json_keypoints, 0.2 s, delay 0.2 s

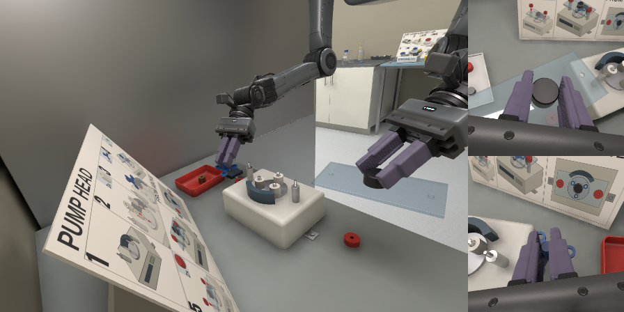R 641 -131 937, 77 28 -58, 35 -94 0, 14. L 606 213 1003, 73 -38 -57, -47 -88 0, 33. Base. Camera 963 338 1199, -55 -73 -41, -76 64 -12
{"right": {"points": [548.9, -165.2, 1006.0, 634.9, -115.4, 936.6, 646.6, -146.9, 936.6]}, "left": {"points": [518.4, 259.4, 1071.3, 593.1, 189.9, 1002.7, 618.0, 236.7, 1002.9]}, "base": [0.0, 0.0, 0.000]}

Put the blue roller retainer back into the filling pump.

{"right": {"points": [543.1, -112.7, 1055.6, 622.2, -52.9, 986.6, 635.9, -77.8, 986.5]}, "left": {"points": [518.5, 259.3, 1071.5, 595.3, 193.8, 1002.9, 616.1, 232.8, 1003.2]}}
